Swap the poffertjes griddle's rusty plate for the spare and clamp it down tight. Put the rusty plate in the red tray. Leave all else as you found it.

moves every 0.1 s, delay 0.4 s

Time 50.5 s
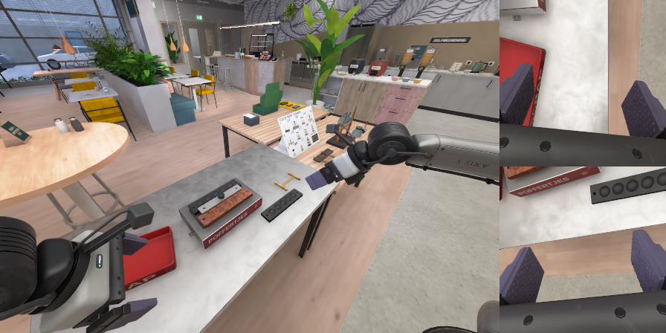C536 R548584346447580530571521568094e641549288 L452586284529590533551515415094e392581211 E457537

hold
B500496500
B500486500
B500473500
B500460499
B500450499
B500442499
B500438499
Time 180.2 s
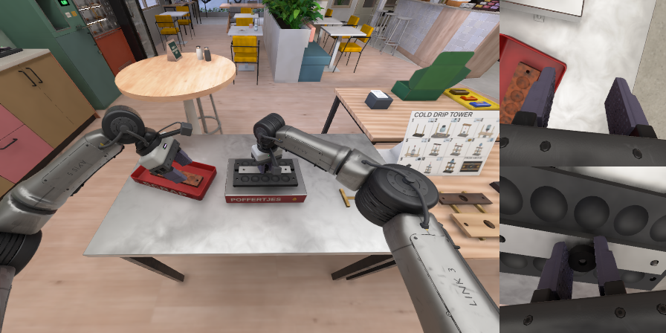C549 R514622352500600500407500462026e570573292 L452596327545589500501500400054e379584270 E500549

R500500500500554500500
R500500500500554500500
R500500500500554500500
R500500500500555500500e500496500 Le500501500
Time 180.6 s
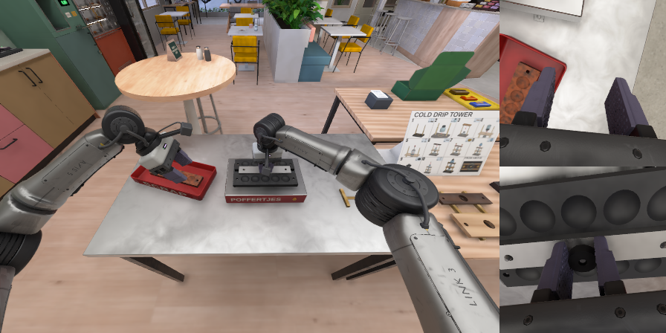C549 R514622352500600500401500511026e570574292 L452596327545589500501500400054e379584270 E500549

R500500500500554500500
R500500500500554500500
R500500500500554500500
R500500500500554500500
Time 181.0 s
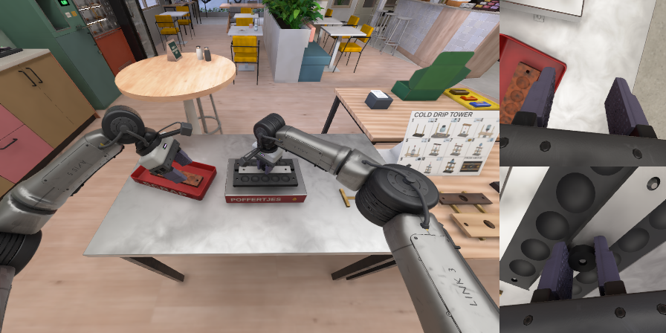C549 R514622352500600500440500580026e570573292 L452596327545589500501500400054e379584270 E500549

R500500500500554500500
R500500500500555500500
R500500500500554500500
R500500500500554500500
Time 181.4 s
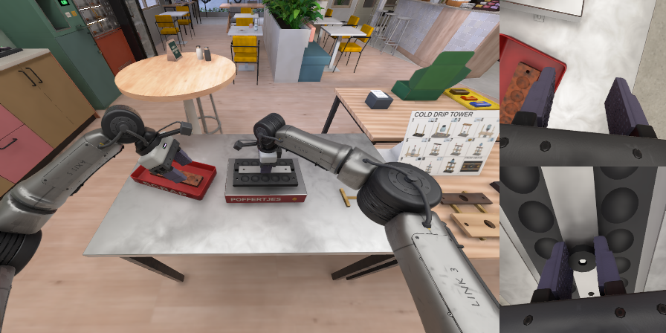C549 R514622352500600500516500599026e570572292 L452595327545589500501500400054e379583270 E500549

R500500500499554500500
R500500500499554500500
R500500500500555500500
R500500500500555500500
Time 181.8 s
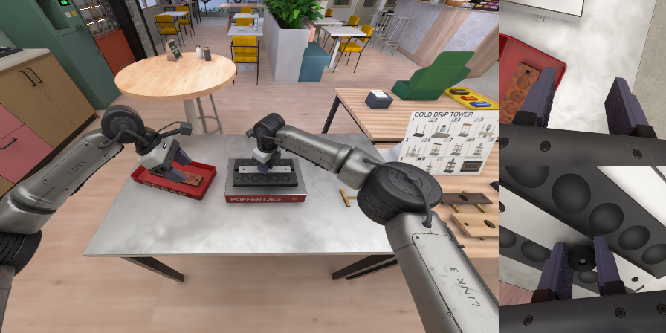C549 R514622352500600500582500557026e570572292 L452595327545589500501500400054e379583270 E500549

R500500500500554500500
R500500500500554500500
R500500500500555500500e499495500
R500500500500555500500
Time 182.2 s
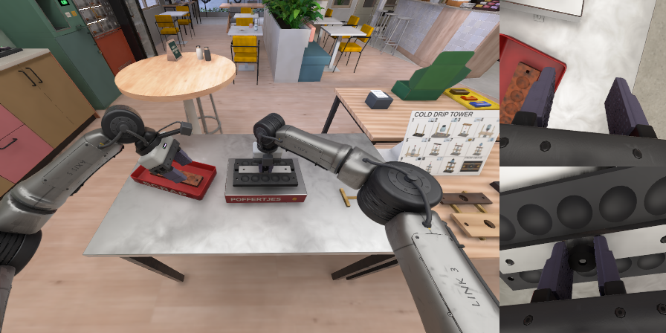C549 R514622352500600500598500479026e570572292 L452595327545589500501500400054e379583270 E500549

R500500500500556500500
R500500500500485500500
hold
hold
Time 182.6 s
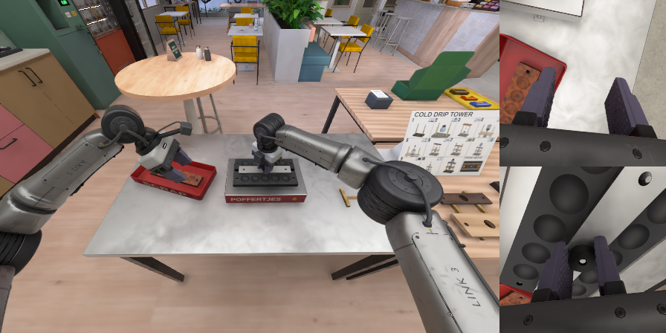C549 R514622352500600500554500416026e569570292 L452595327545589500501500400054e379584270 E500549

hold
hold
R500500500500506500500
R500500500500514500500
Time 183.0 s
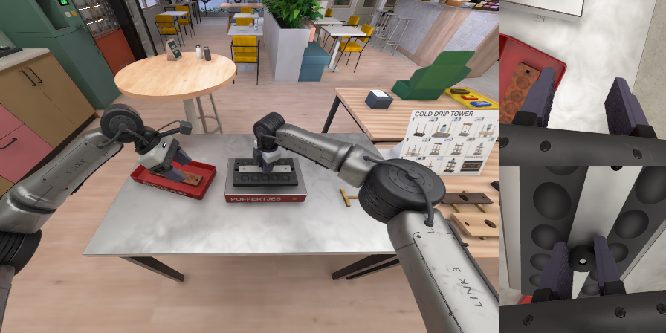C549 R514622352500600500555500416025e569570292 L452595327545589500501500400054e379583270 E500549

R500500500500521500500
R500500500500522500500
R500500500500516500500
hold
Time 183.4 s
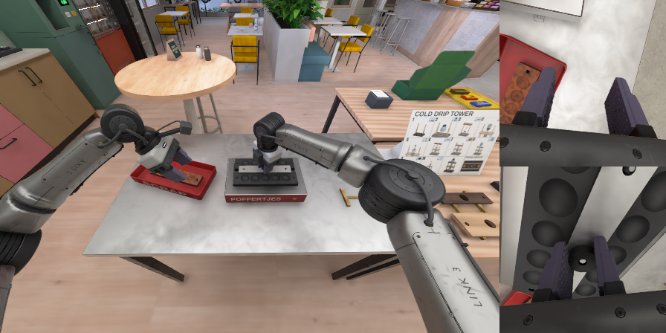C549 R514622352500600500553500415025e569570292 L452595327545589500501500400054e379583270 E500549

hold
R500500500500504500530
hold
hold
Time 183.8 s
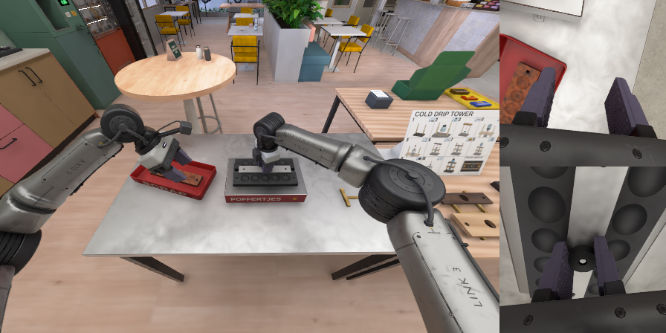C549 R514622352500600500534500406025e569570292 L452595327545589500501500400054e379583270 E500549

hold
hold
hold
hold
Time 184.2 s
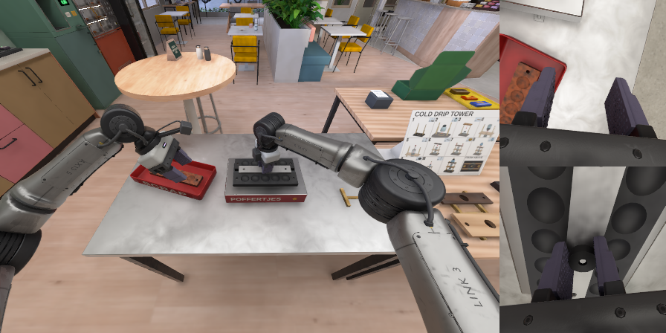C549 R514622352500600500533500405032e569570292 L452595327545589500501500400054e379583270 E500549

hold
hold
hold
hold
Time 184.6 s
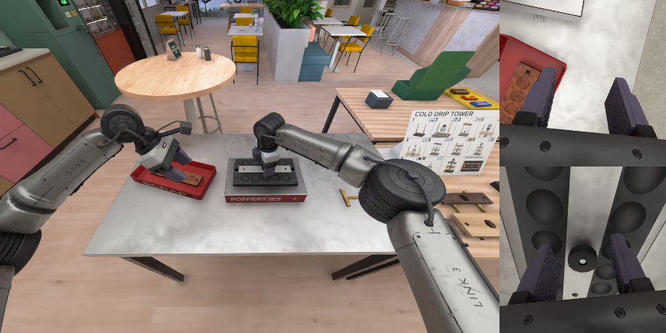C549 R514622352500600500531500405055e569570292 L452595327545589500501500400054e379583270 E500549

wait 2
R500495500
R500488500
R502476499501500500500
R507468498
R519467493504500499500
R532472488506500499500
R543481485508500499500
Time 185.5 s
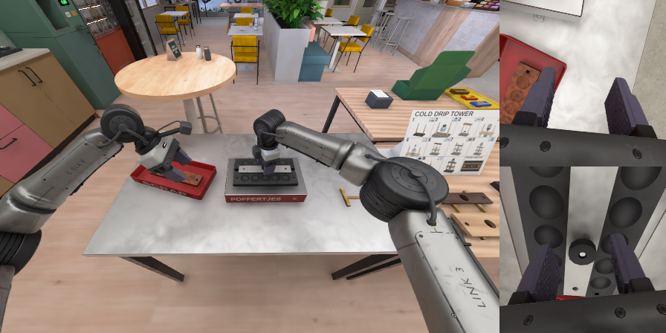C549 R514616352500600500531500405055e570567292 L451595327545589500501500400054e379583270 E500549

R547488483509500499500
R547491483509500499500
R546491483509500499500
R547491483509500499500
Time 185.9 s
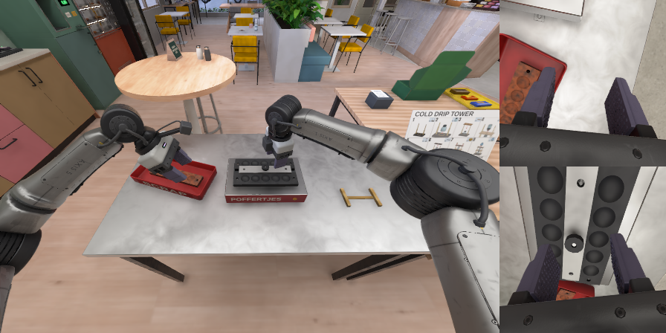C549 R527604347501600509531508405055e586559287 L452595326545589500501500400054e379583270 E500549

R547491483508500499500
R547491483508500499500e542495467
R546491483509500499500e540498465
R542492485508500498500e535503467
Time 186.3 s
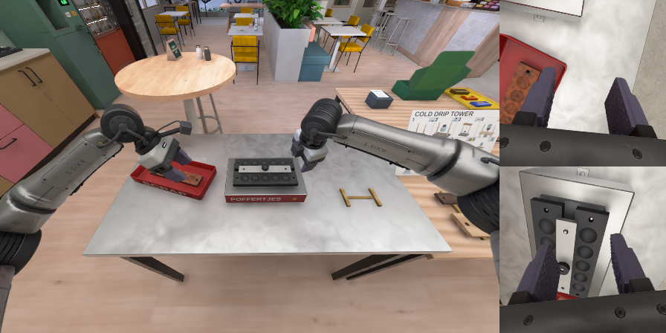C549 R547600340503597523531521407055e608557276 L451595327545589500501500400054e379583270 E500549

R536493487507500499500e528505471
R525495491505500499500e519501478
R515497495503500499500
R507499498
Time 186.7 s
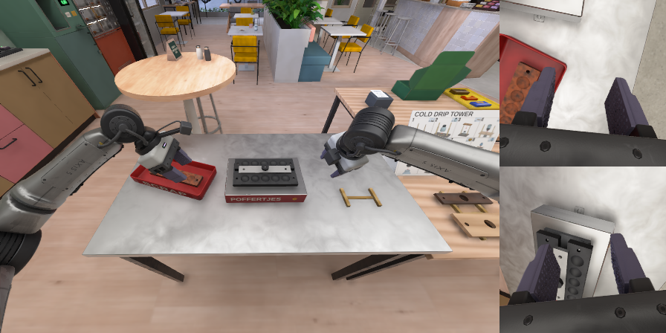C549 R567597332505593536532532411055e625557262 L452595326545589500501500400054e379583270 E500549

hold
hold
hold
hold
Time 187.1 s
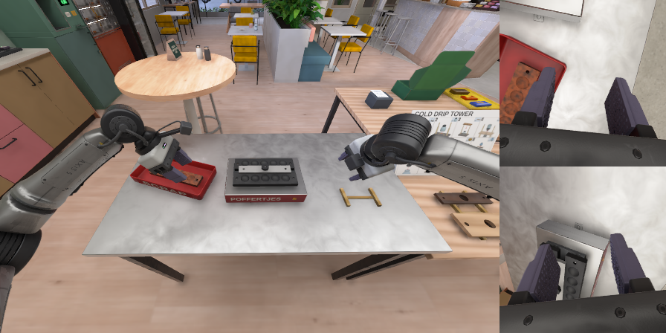C549 R574595330506591541532537413055e631558255 L451595327545589500501500400054e379583270 E500549

hold
hold
hold
hold
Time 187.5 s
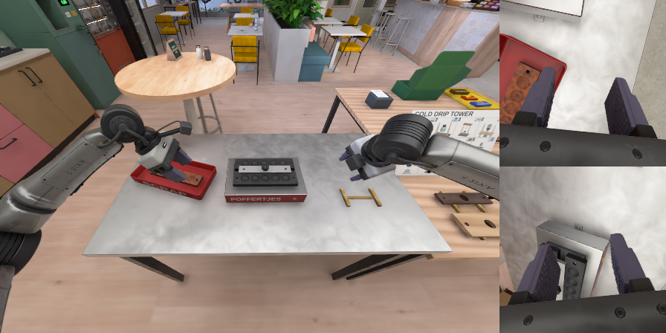C549 R574595330506591540532537413055e631558255 L452595327545589500501500400054e379583270 E500549

hold
hold
hold
hold
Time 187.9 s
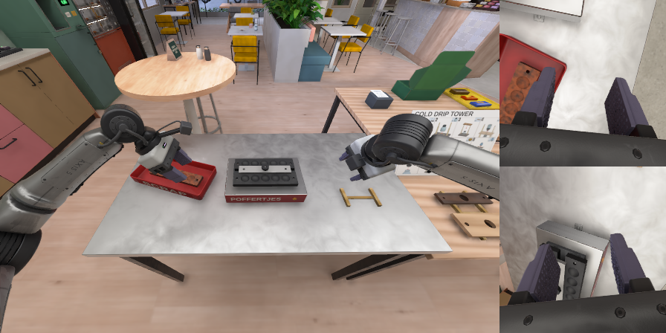C549 R574595330506591540532537413055e631558255 L452595327545589500501500400054e379583270 E500549

done
